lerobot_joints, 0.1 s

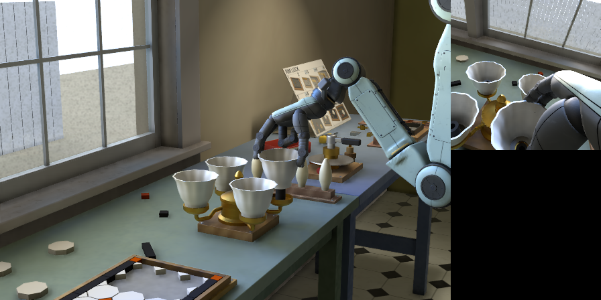R joints 49 -3 140 25 -100 11, 427 -201 974, 26 31 -92, 78 -63 1, 91, tips 19 1 149, 31 114 150, 8 108 150, -13 51 67. Torso joints 644. Base. Camera 712 1388 1377, -9 -97 -23, -100 10 0
{"j1.pos": 49.1, "j2.pos": -3.0, "j3.pos": 140.3, "j4.pos": 25.5, "j5.pos": -99.6, "j6.pos": 10.6, "grip.pos": 79, "thumb_x.pos": 19.0, "thumb_y.pos": 1.0, "thumb_z.pos": 148.9, "index_x.pos": 31.2, "index_y.pos": 114.2, "index_z.pos": 149.6, "middle_x.pos": 8.5, "middle_y.pos": 107.7, "middle_z.pos": 149.6, "ring_x.pos": -13.4, "ring_y.pos": 51.3, "ring_z.pos": 67.3, "t1.pos": 644.2, "forward.pos": 0.0, "left.pos": 0.0, "turn_left.pos": 0.0}

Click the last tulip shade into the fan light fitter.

{"j1.pos": 49.6, "j2.pos": -4.3, "j3.pos": 138.9, "j4.pos": 25.9, "j5.pos": -97.4, "j6.pos": 9.5, "grip.pos": 66, "thumb_x.pos": 22.2, "thumb_y.pos": 50.9, "thumb_z.pos": 143.6, "index_x.pos": 29.4, "index_y.pos": 82.4, "index_z.pos": 149.5, "middle_x.pos": 7.5, "middle_y.pos": 83.1, "middle_z.pos": 145.3, "ring_x.pos": -13.4, "ring_y.pos": 51.4, "ring_z.pos": 67.2, "t1.pos": 644.2, "forward.pos": -0.1, "left.pos": 0.0, "turn_left.pos": 0.0}
